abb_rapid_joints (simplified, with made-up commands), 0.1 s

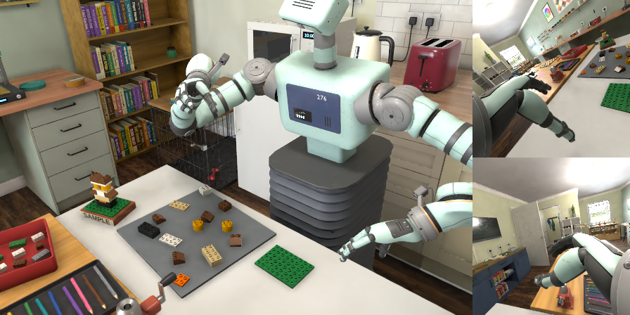R joints 65 37 -16 123 61 -80 112, 532 -23 444, 28 87 -40, 93 -14 35, 50, tips 13 8 105, 18 71 105, 3 71 105. L joints 5 74 13 108 125 -63 -2, 465 357 200, 10 -39 -91, -82 48 -30, 81, tips 13 10 103, 18 -89 104, 3 -90 105. Torso joints 194. Base. Camera 1036 581 739, -62 -62 -48, -69 72 -5
T_ROB_R: MoveAbsJ [65.4,36.8,-16.2,123.3,61.2,-80.2,111.8], v10, fine, tool0;
T_ROB_R: g_MoveTo 50.0;
T_ROB_R: Set_thumb [12.7,8.3,104.7];
T_ROB_R: Set_index [17.6,70.7,105.2];
T_ROB_R: Set_middle [3.5,71.1,105.3];
T_ROB_L: MoveAbsJ [4.6,73.6,13.4,108.5,125.3,-62.7,-2.4], v10, fine, tool0;
T_ROB_L: g_MoveTo 80.6;
T_ROB_L: Set_thumb [12.7,10.3,103.3];
T_ROB_L: Set_index [17.8,-89.0,104.3];
T_ROB_L: Set_middle [3.4,-89.5,105.3];
Set_torso [193.6];
Set_base [0.0,0.0,0.0];

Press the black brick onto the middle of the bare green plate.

T_ROB_R: MoveAbsJ [63.5,39.2,-16.0,123.2,63.9,-79.3,108.6], v100, fine, tool0;
T_ROB_R: g_MoveTo 50.2;
T_ROB_R: Set_thumb [12.8,8.0,104.7];
T_ROB_R: Set_index [17.6,71.1,105.6];
T_ROB_R: Set_middle [3.5,71.2,105.3];
T_ROB_L: MoveAbsJ [4.6,73.7,13.4,108.5,125.3,-62.7,-2.4], v10, fine, tool0;
T_ROB_L: Set_thumb [12.7,10.2,103.3];
T_ROB_L: Set_middle [3.4,-89.4,105.3];
Set_base [0.1,0.2,0.0];
